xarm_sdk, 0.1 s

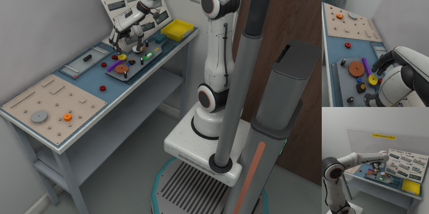R 554 -76 95, 0 0 -100, 71 70 0, 68, tips 21 22 176, 33 110 178, 9 112 178, -14 57 94, -30 55 85. Base. Camera -232 810 872, 40 -59 -70, -83 -56 0
arm.set_servo_cartesian([553.8, -75.9, 94.7, 179.8, 0.1, 134.7])
arm.set_gripper_position(423)
arm.move_thumb(21.5, 21.9, 176.5)
arm.move_index(33.3, 110.4, 178.1)
arm.move_middle(8.7, 111.6, 177.9)
arm.move_ring(-13.9, 57.1, 93.7)
arm.move_little(-30.3, 55.3, 84.6)
base.move(0.0, 0.0, 0.0)

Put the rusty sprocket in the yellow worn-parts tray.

arm.set_servo_cartesian([549.8, -57.2, 94.1, 179.7, 0.2, 139.2])
arm.set_gripper_position(419)
arm.move_thumb(21.5, 23.7, 176.5)
arm.move_index(33.3, 108.6, 178.0)
arm.move_middle(8.8, 109.8, 177.9)
arm.move_ring(-14.9, 57.1, 93.7)
arm.move_little(-29.9, 55.5, 84.2)
